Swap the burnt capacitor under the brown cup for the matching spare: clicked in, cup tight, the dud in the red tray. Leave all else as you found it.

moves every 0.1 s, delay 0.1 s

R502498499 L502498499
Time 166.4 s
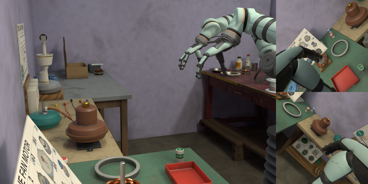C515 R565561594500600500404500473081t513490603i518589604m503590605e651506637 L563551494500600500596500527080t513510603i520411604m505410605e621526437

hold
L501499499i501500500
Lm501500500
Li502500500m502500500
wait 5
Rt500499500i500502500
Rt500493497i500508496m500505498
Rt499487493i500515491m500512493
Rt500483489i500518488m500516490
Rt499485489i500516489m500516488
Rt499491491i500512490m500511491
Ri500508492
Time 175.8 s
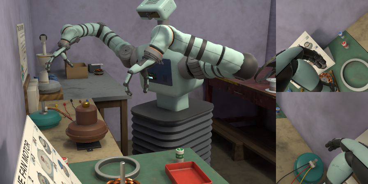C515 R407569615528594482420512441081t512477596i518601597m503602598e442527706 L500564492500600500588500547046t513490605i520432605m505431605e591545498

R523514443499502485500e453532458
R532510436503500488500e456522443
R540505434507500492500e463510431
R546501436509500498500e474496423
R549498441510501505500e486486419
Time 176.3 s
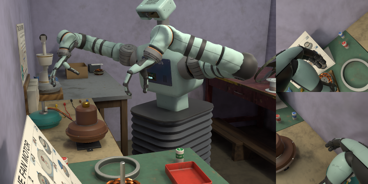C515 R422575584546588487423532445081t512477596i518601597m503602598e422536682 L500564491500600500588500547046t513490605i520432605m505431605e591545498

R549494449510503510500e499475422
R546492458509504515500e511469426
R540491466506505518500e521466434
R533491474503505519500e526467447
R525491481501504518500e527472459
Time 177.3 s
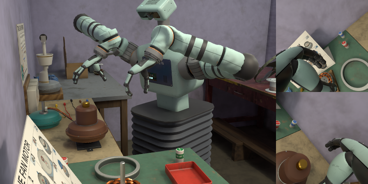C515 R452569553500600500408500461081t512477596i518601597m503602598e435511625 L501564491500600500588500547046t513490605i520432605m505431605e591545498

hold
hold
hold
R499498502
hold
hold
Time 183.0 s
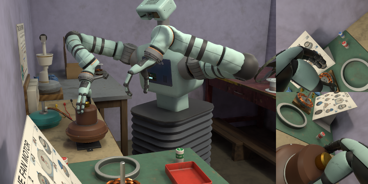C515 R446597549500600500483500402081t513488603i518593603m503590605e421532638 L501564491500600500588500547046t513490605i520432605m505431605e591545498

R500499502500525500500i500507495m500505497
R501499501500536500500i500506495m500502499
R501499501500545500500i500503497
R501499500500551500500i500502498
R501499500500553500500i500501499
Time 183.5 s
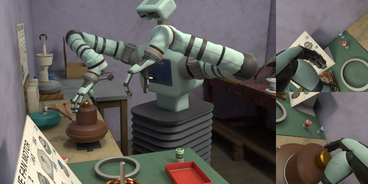C515 R446597550501600500435500424081t513482599i517598600m503598601e424529629 L500564491500600500588500547046t513490605i520432605m505431605e591545498

R501498501501554501500
R501498502501554501500
R501498502500554501500
R501498502500553500500
R500499501501553500500
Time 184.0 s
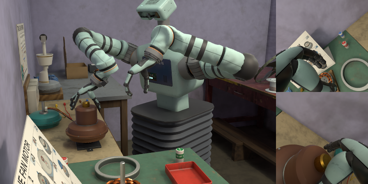C515 R446597550500600499402500517081t513481599i517596601m503598601e438526608 L501564491500600500588500547046t513490605i520432605m505431605e591545498

R500499501501553500500e517518477
R501499502500552500500
R501499502500547500500
R500499502500540500500t500502501i500495502m500497502
R500498502500529500500t500508504i500492503m500495503
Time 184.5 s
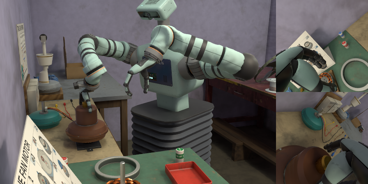C515 R446597550500600500462500592081t513481599i517596601m503598601e446534598 L500564491500600500588500547046t513490605i520432605m505431605e591545498

R500498502500517500500t500509505m500495503
R500498502500502500500t500503502m500494503
R500499502500488500500t500497498m500495502
R501499502500474500500t500510503i500495502m500498500
R501499501500463500500t499526505i500486503m500494500
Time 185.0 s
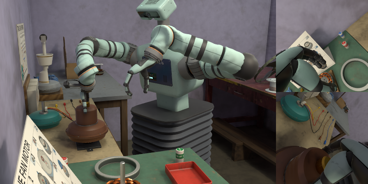C515 R446597550500600500482500598081t513484601i517588605m503591605e446536597 L500564491500600500588500547046t513490605i520432605m505431605e591545498

R500499501500455500500t500539504i500477503m500490500e494490508
R500499502500449501500t500543502i499473503m500489501
R499500503500447501500t500535503i499477503m500494501
R499500504500447500500t499525503i499483503m500498500
R499500504500446500500t498517503i499488503m500501500
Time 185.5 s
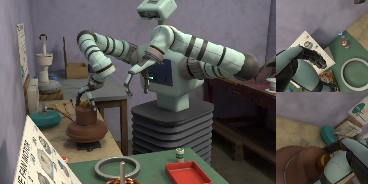C515 R446597549500600499413500549081t514489603i518586605m503586605e442528603 L501564491500600500588500547046t513490605i520432605m505431605e591545498

R499500504501446501500t497513503i499492502m500502500e476496530
R499500504501447501500t496508502i499493502m500503500e474504532
R499501504500447500500t495505501i498494502e473508537
R500501504500446500500t496504501i498495502m500503499
R500500504500447500500t497503500i498495501m500503499
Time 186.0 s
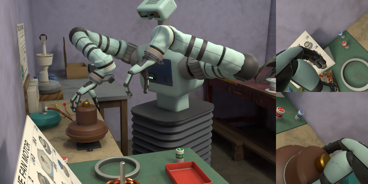C515 R446597549500600501419500442081t514488603i519589604m504589605e426527625 L500564491500600500588500547046t513490605i520432605m505431605e591545498

R500500504499452500500t497502500i499495501
R499500504499459500500t499501500i499496502
R500499504499470499500t500499500i500498501m500499500
R500499503499481499500t501498500i501499500m500499500
R500499503500491499500t501498500i501500500m500500499
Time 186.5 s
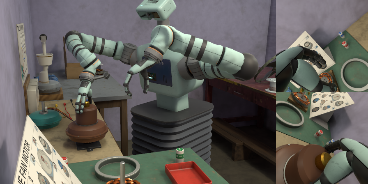C515 R446597549499600500478500402081t513489602i518592603m503591604e421531637 L500564491500600500588500547046t513490605i520432605m505431605e591545498

Rt501498500i501500500m500502499
Rt501497499i500501499m500503498
Rt500495498i500504497m500506497
Rt500492496i500510493m500508496
Rt499495497i500508493m500506497
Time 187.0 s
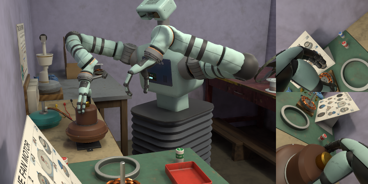C515 R446597550500600500486500401081t514485602i518595602m503594602e420532638 L500564491500600500588500547046t513490605i520432605m505431605e591545498

Rt499498498i500506493m500502499
Ri500499499m500499501
Rt500501500i500497502
R500499501500503500500i500496504
R500499501500509500500
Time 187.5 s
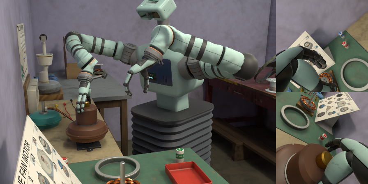C515 R446597550500600500486500401081t513480599i518600597m503598600e420532639 L500564491500600500588500547046t513490605i520432605m505431605e591545498

R501498501500518500500
R501498501500530500500
R501499501500540500500
R501499501500548501500
R501498501500552501500
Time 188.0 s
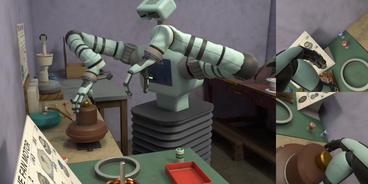C515 R446597550501600500444501417081t513481599i518597600m503598600e423530631 L500564491500600500588500547046t513490605i520432605m505431605e591545498

R501498501500554501500
R500498501501554501500
R500498501501554500500
R501498502500553500500
R501499502501553501500
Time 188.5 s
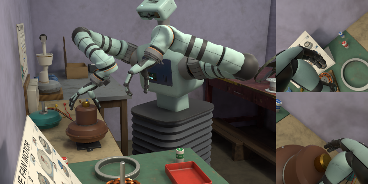C515 R446597550501600500400501505081t513481599i518597600m503598600e436526610 L501564491500600500588500547046t513490605i520432605m505431605e591545498

R501499502501554500500e520515474
R501499501500553500500
R500499502500550500500
R500499502500545500500
R500499502500535500500t500503502i500494504m500495503
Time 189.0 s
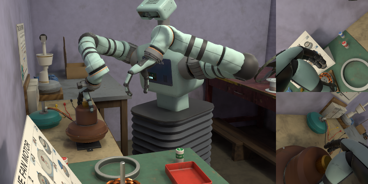C515 R446597550500600500453500588081t513481599i518597600m503598600e446533598 L500564491500600500588500547046t513490605i520432605m505431605e591545498

R500498502500524500500t500509505m500490505
R500498502500511500500t500509505i500492504m500495503
R501498502500497500500i500494502m500495502
R500499502500482500500t500506502i500496502m500501500e500499500
R500499503500469500500t500515504i499492502m500497500
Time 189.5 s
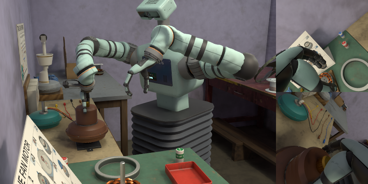C515 R446597549500600500487500599081t513485602i518589604m503591604e447536597 L500564491500600500588500547046t513490605i520432605m505431605e591545498

R500499503500459500500t500526505i499485504m500494501
R500499503500451500500t500536504i499479504m500490501
R500499503500446500500t499531504i499483504m500494501
R500500504500445500500t497522504i499487503m500499500
R499501504500445500500t496517503i499491502m500501499e479494524
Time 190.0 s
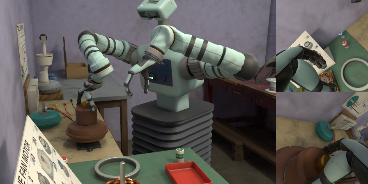C515 R446596549500600500414500552081t516488603i518587605m504586605e442527604 L501564491500600500588500547046t513490605i520432605m505431605e591545498

R499500504500446500500t495513503i499494502m500503500
R499500504500446500500t495509502i499496501m500503499
R500500504500445500500t494507502i499498501m500503500
R500500504500445500500t494505501
R499500504500445500500t495503501i499498501m500502500
